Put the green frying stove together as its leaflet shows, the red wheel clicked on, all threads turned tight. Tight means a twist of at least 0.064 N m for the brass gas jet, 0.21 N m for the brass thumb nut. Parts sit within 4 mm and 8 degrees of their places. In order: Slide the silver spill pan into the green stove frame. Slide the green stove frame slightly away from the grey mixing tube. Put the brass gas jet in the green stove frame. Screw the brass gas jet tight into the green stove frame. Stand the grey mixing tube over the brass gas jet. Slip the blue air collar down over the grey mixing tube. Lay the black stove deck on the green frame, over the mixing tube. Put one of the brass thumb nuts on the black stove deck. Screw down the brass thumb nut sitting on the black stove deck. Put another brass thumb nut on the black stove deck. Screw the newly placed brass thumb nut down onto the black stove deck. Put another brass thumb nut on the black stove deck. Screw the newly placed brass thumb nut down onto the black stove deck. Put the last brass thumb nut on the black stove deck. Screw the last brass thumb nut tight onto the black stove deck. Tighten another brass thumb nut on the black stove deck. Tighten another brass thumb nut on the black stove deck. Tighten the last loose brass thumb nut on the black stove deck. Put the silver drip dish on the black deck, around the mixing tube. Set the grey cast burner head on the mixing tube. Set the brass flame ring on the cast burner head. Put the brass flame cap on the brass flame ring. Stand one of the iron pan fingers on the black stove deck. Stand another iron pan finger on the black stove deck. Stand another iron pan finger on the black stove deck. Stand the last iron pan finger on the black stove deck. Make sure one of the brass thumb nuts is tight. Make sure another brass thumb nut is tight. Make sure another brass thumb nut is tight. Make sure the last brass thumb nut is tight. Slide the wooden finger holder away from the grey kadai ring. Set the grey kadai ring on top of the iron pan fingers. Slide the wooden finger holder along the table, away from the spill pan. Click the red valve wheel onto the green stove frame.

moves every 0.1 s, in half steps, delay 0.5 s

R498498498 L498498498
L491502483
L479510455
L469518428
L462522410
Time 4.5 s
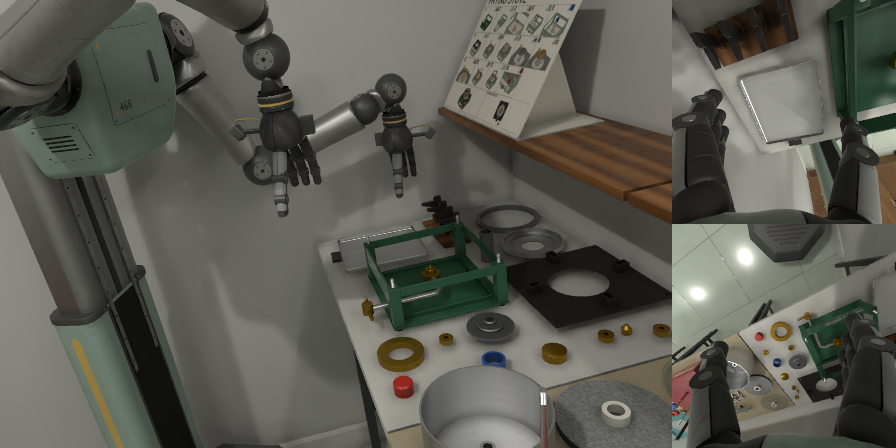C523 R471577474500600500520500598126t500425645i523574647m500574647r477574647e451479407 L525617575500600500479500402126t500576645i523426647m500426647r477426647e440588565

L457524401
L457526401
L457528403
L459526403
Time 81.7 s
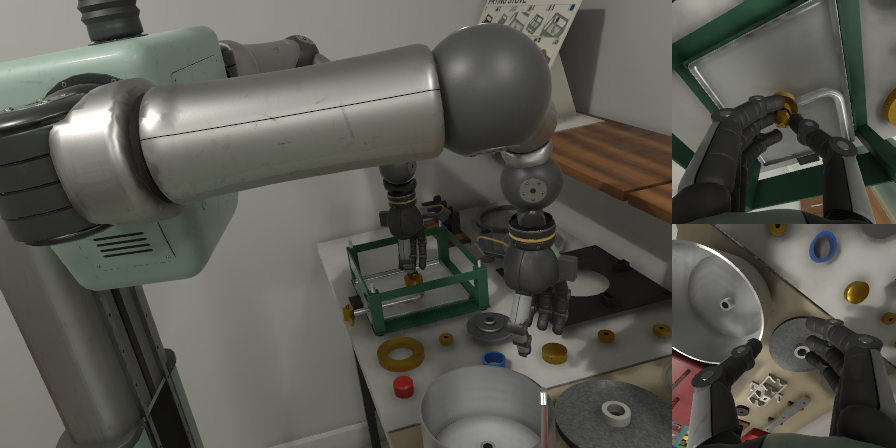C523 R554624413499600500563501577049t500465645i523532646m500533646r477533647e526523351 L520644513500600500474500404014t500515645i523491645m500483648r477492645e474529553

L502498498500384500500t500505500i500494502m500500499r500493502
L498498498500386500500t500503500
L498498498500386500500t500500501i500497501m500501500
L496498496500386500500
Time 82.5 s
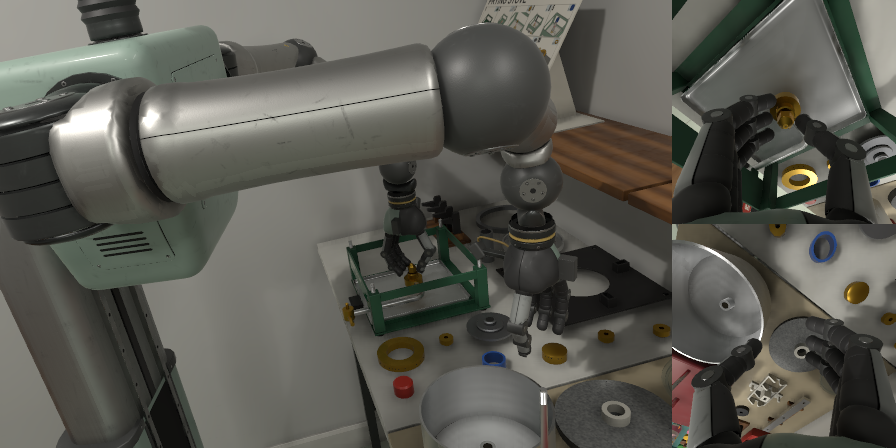C523 R554624413499600499563501577049t500465645i523532646m500533646r477533647e526523351 L520645513500600500596500473026t500523644i523482646m500479647r477481646e473531553

L500496498500384500500
L498498498500386500500e506500498
L498498498500386500500
L500498498500386500500
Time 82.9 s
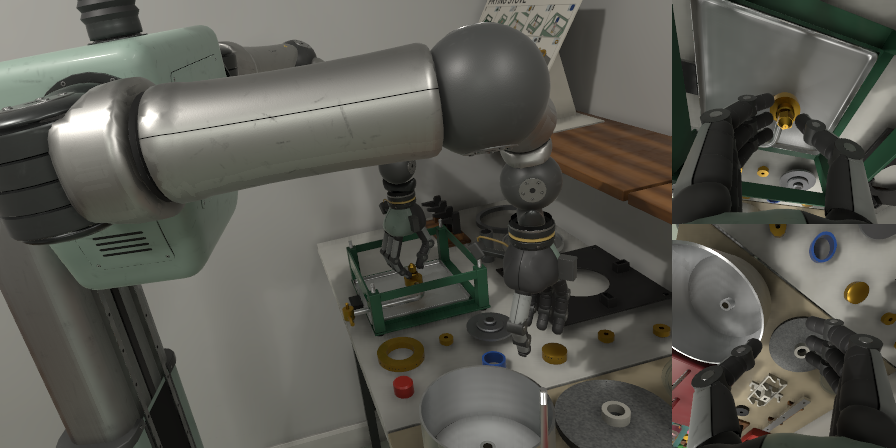C523 R554624413499600500563501577049t500465645i523532646m500533646r477533647e526523351 L520645513500600500583500555024t500522645i523480647m500480647r477481647e473532553

L498498498500386500500
L498498500500386500500
L498498500500388500500e502502500
L500498498500386498500
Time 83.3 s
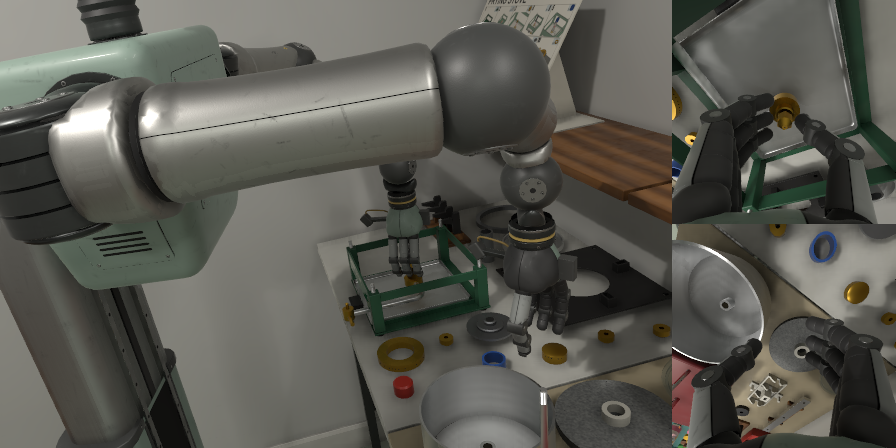C523 R554624413499600500563501577049t500465645i523532646m500533646r477533647e526523351 L520644513500600500511500599024t500522645i523480647m500480647r477480646e473532553

L500498498500386498500
L498498500500386500500
L498498498500384500500e504498500
L498498498500386500500
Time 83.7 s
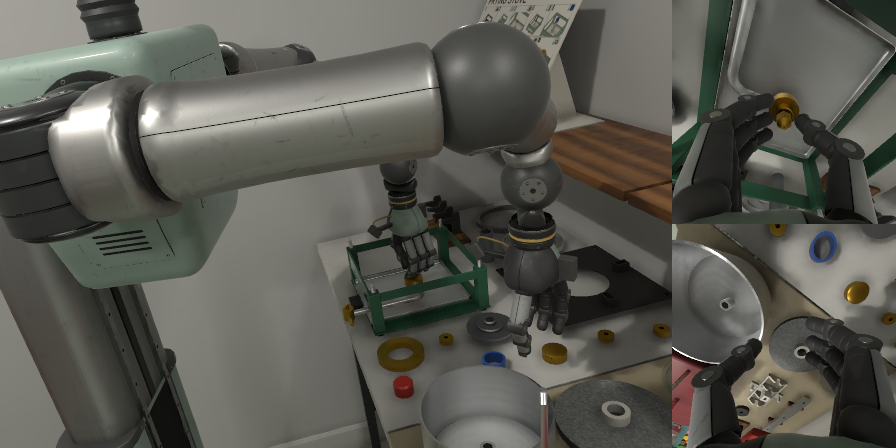C523 R554624413499600500563501577049t500465645i523532646m500533646r477533647e526523351 L520645513499600500432499573024t500522645i523480647m500480647r477480646e472533553

L498496498500394498500
L496498498500434500500
L498498498500478500500
L498498498500496500500
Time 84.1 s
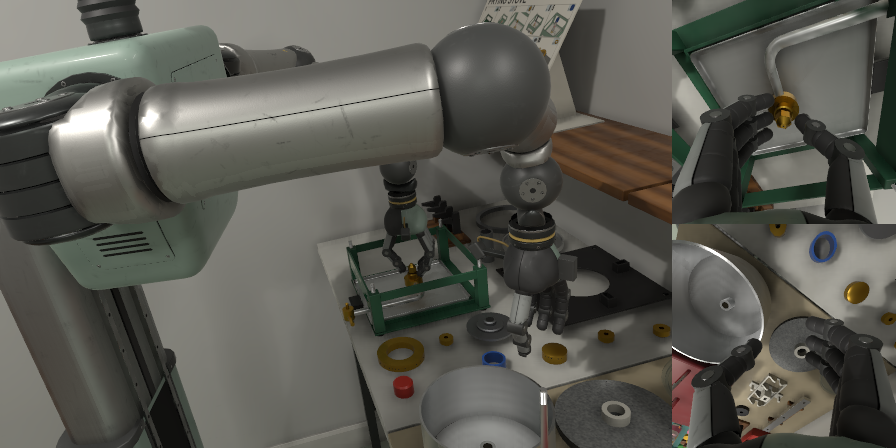C523 R554624413499600500563501577049t500465645i523532646m500533646r477533647e526523351 L520645513500600500400500495024t500522645i523480647m500480647r477480646e472534553

hold
hold
L498498498500504500500t500498500i500502500m500502500r500501500
L496498498500506500500t500495500i500505500m500505500r500505500
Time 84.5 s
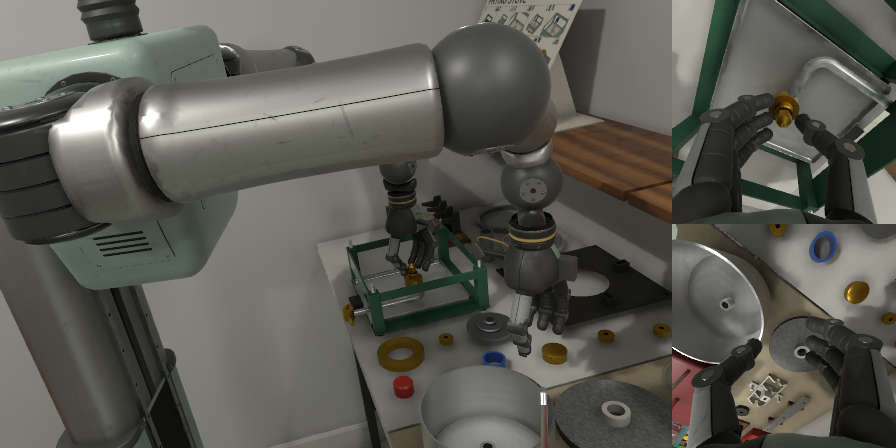C523 R554624413499600500563501577049t500465645i523532646m500533646r477533647e526523351 L520644513500600500421500438024t500522645i523480647m500480647r477480646e472534553

L496498496500506498500m500505500
L496498496500506498500t500495500i500505500m500505500r500505500
L496498498500510500500t500495500i500505500m500501500r500505500
L496498498500520500500t500499499i500501500m500502499r500501500
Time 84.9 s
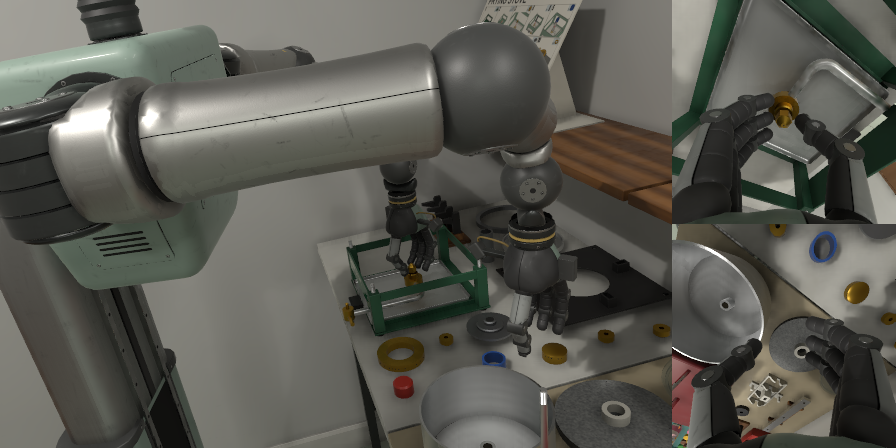C523 R554624413499600500563501577049t500465645i523532646m500533646r477533647e526523351 L520644513500600500421500438024t500522645i523480647m500480647r477480646e472534553

L496498498500556500500t500497498i500501499m500504498r500501499
L496498498502592500500t500493497i500502499m500506498r500502499
L498498498502608500500t500491496i500503498m500508497r500503498e510494497
L498498498500612500500t500492497
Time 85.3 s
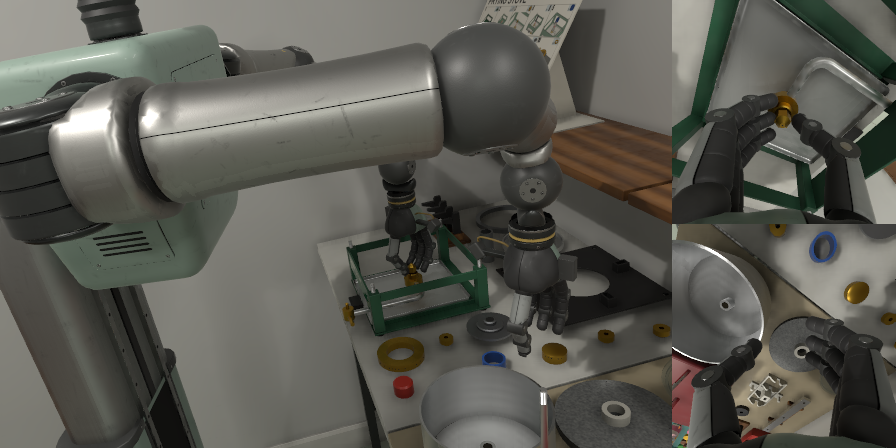C523 R554624413499600499563501577049t500465645i523532646m500533646r477533647e526523351 L520644513500600500418500442016t500517645i523485647m500483647r477485647e471534554

L498498498500612500500i500503499m500509497r500503499
L498498498500614500500
L498496498502614500500
L498498498502614500500e512496495
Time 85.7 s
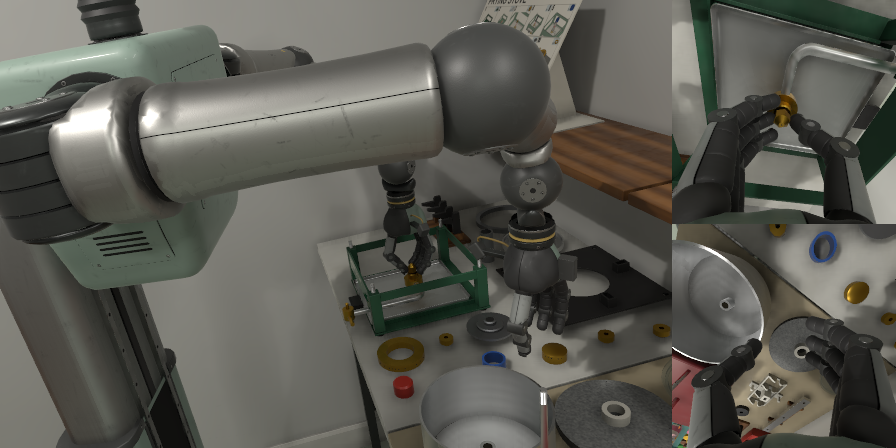C523 R554624413499600499563501577049t500465645i523532646m500533646r477533647e526523351 L519645513500600500401500489013t500514644i523488646m500483647r477487646e471534554

L498498498500612502500m500510497
L498498498500612502500
L498498496502614500500
L496498496502614500500
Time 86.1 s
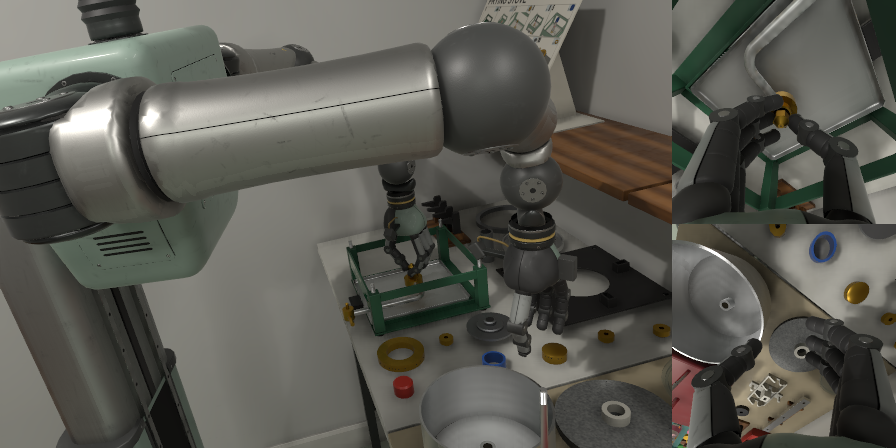C523 R554624413499600499563501577049t500465645i523532646m500533646r477533647e526523351 L520645514500600500427500568012t500513643i523490645m500483647r477490645e471533554

L496498496500612500500e508494497
L496498498500614500500
L496498498502614500500
L496498498502612500500
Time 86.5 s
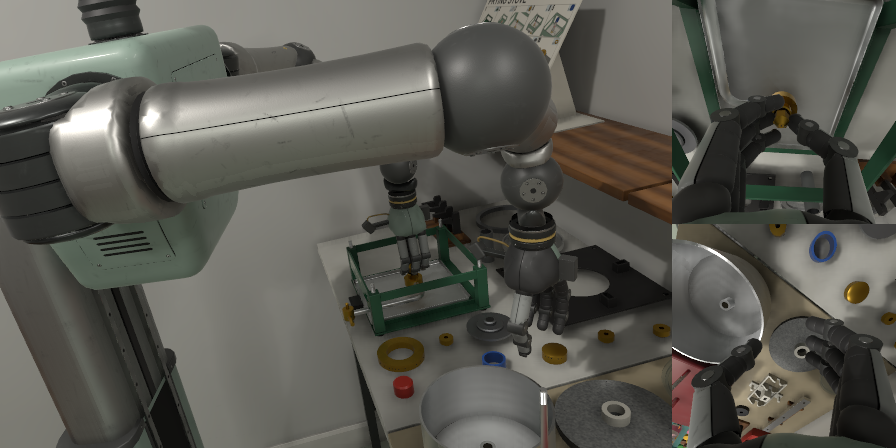C523 R555624413499600500563501577049t500465645i523532646m500533646r477533647e526523351 L520645514500600500503500600012t500513643i523491645m500483647r477491645e472532553

L496498498502612500500
L494498498502612500500e512494495
L494498498502612500500
L496498498500614500500
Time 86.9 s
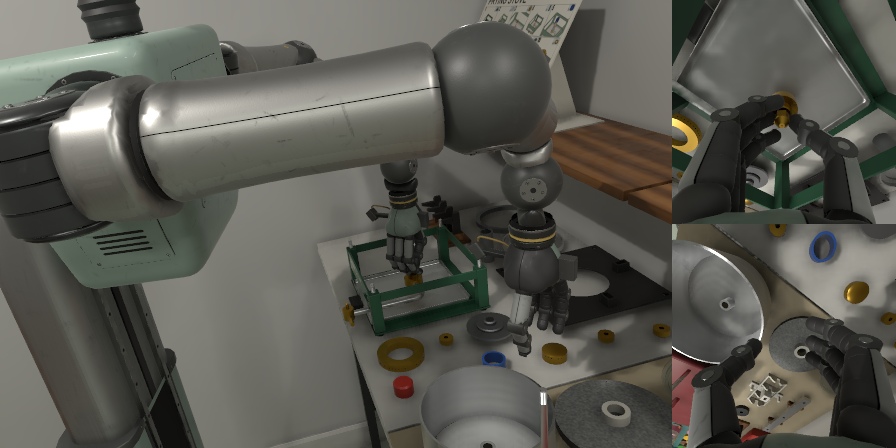C523 R555624413499600500563501577049t500465645i523532646m500533646r477533647e526523351 L521645513500600500570500571012t500514644i523491645m500484647r477491645e473532553

L496498498500612500500
L494498500502612500500
L496498500502612500500
L496498498502612500500t500492497e510490497
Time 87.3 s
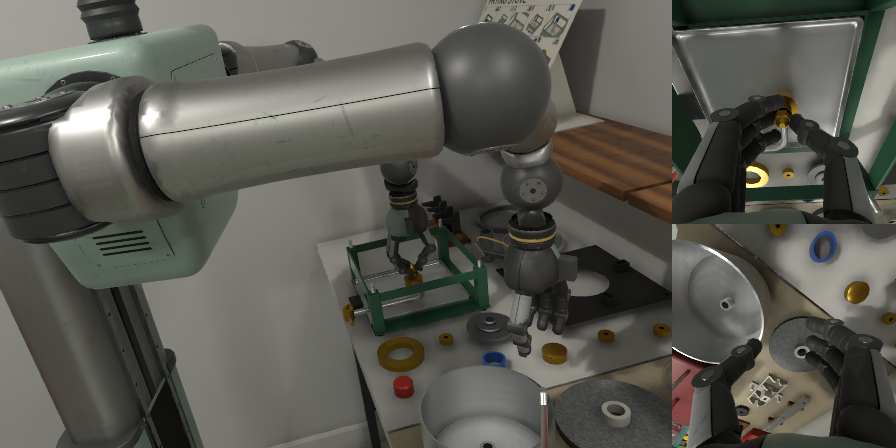C523 R554624413499600499563501577049t500465645i523532646m500533646r477533647e526523351 L521645513500600500599500483012t500514644i523491645m500484647r477491645e474531553

L496498500500612500500
L496498500500606500500
L496498500500566500500
hold
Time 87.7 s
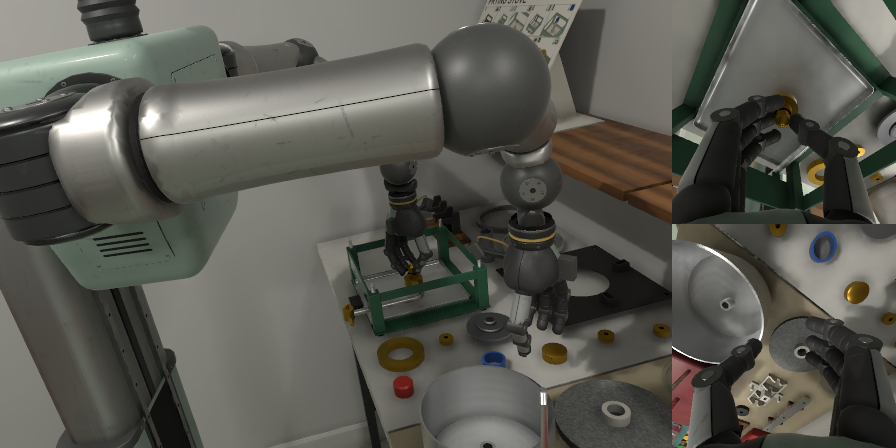C523 R554624413499600500563501577049t500465645i523532646m500533646r477533647e526523351 L520645513500600500552500414012t500514644i523491645m500484647r477491645e474531553

Lt500494498m500508498
L498498498t500493497
Lt500494498m500506498
L498498500500498500500t500498499m500502499
